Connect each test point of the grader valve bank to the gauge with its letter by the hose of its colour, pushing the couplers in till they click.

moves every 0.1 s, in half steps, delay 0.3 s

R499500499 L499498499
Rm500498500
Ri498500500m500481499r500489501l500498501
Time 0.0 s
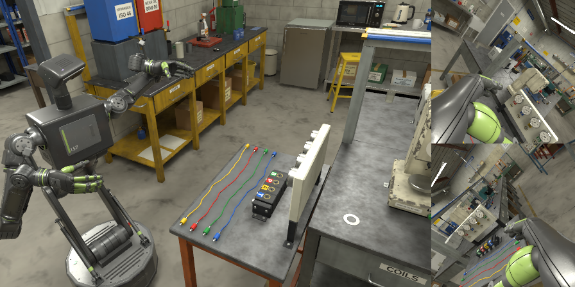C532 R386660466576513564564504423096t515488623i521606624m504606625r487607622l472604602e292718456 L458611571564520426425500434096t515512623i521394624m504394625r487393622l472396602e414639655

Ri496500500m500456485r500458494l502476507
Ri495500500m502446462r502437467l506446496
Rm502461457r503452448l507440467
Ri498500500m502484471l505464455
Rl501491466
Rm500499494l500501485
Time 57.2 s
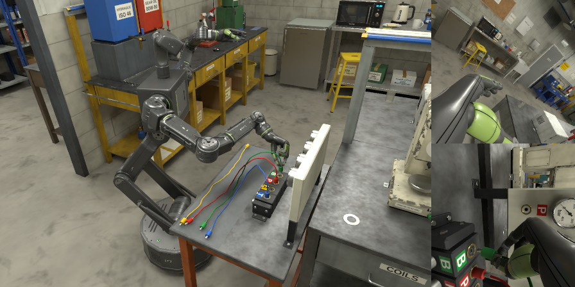C532 R565700524497570429600497494000t515537625i516557625m507545566r490542558l479541553e486669508 L532603690593520468468500405096t515512623i521394624m504394625r487393622l472396602e451630741

hold
R499500499
R500506497499500507500
R501512496497500511500
R500510497497500509500
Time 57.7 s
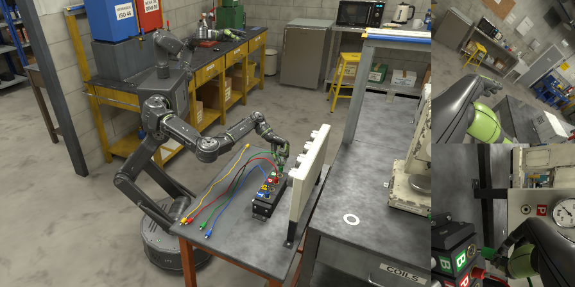C532 R565699524497570429600497494000t515537625i516557625m507545566r490542559l479541554e486669508 L532603690593520468468500405096t515512623i521394624m504394625r487393622l472396602e451630741

R499508499
R497508497
R497508497
hold
hold
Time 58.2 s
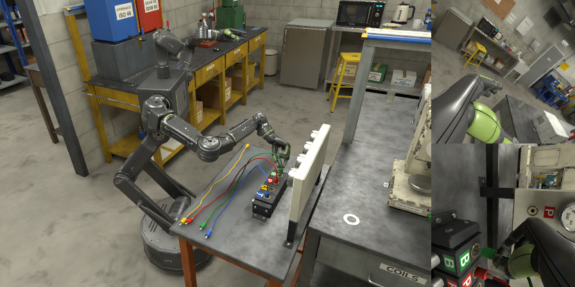C532 R566702524493568427600503494000t515537625i516557625m507545566r490542559l479541554e487669510 L532603690593521468468500405096t515512623i521394624m504394625r487393622l472396602e451630741

R497500500
hold
hold
hold
hold
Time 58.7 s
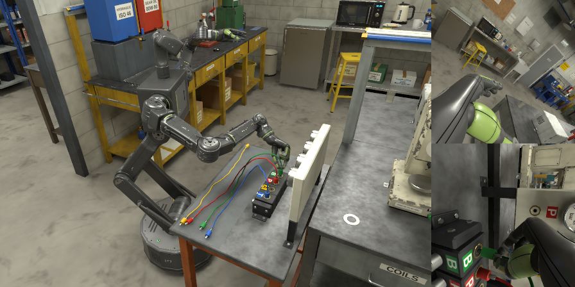C532 R566704524493568427600503494000t515537625i516557625m507545566r490542559l479541554e487670510 L532603690593520468468500405096t515512623i521394624m504394625r487393622l472396602e451630741

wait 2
R496506496506500497500t500506498i501494498
R494512494510500493500
R493518496507500490500i501493498r500500499l500500499
R493522496503500489500t502508497i502492497m500500499
R493526496500500489500t502509497i501490497m500500498r500501498l500500498
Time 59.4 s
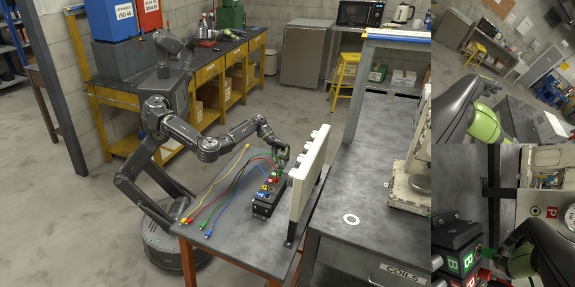C532 R565704524494569428600502494000t515537625i516557625m507545566r490542559l479541554e487670509 L532603690593521468468500405096t515512623i521394624m504394625r487393622l472396602e451630741

R491528497500500492500t503510497i502489496
R490530496501500493500t504511496i502487495m500500498r500501498l500501499
R489532495500500494500t505512496i503486494
R491526495
Rt504511496i503485495
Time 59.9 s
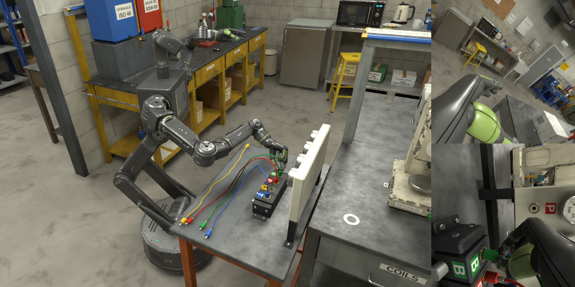C532 R565707524502571430599491494000t512539624i516557625m507545564r490543557l478541552e483674507 L531603690593520468468500405096t515512623i521394624m504394625r487393622l472396602e451630741

hold
hold
R500516494503500514500
R504506496505500521500
R504496496503502520500
